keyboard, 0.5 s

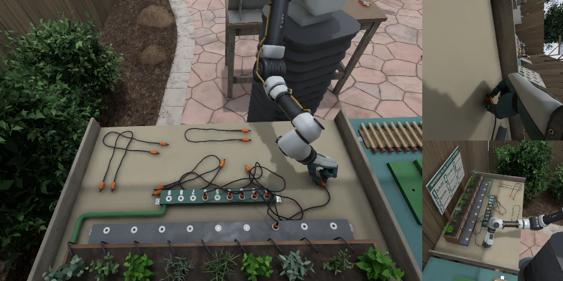R 363 743 318, 22 82 -53, 92 0 39, 2, tips 15 35 124, 15 60 126, 7 44 72, -9 40 64, -21 39 57. Base. Camera 758, -4 83 56, 100 4 0

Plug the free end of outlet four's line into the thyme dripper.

> r11 q1 x2 thumb 0 6 -2 index 1 -5 -3 middle 0 0 -5 ring -1 0 -5 little 0 0 -4
